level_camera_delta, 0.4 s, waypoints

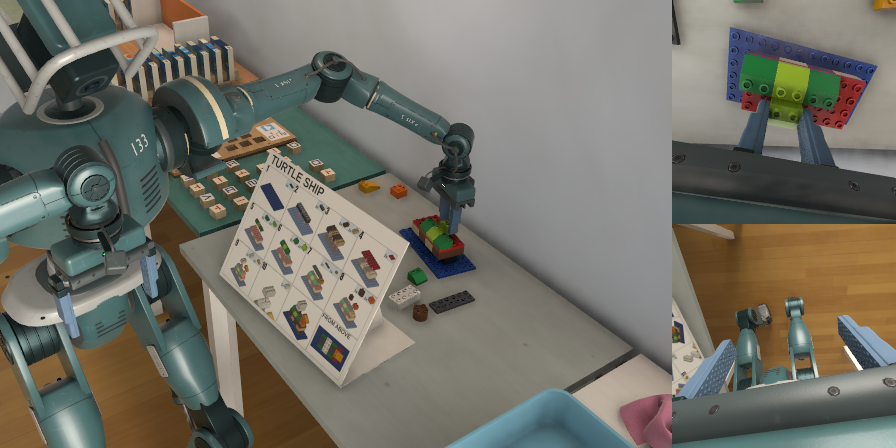R -299 683 785, 0 100 0, -73 0 -69, 110. L 262 954 1386, 0 100 0, -39 0 92, 30. Base. Camera 1795, 1 57 82, 100 -1 0

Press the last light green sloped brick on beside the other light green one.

L498506499500500500487
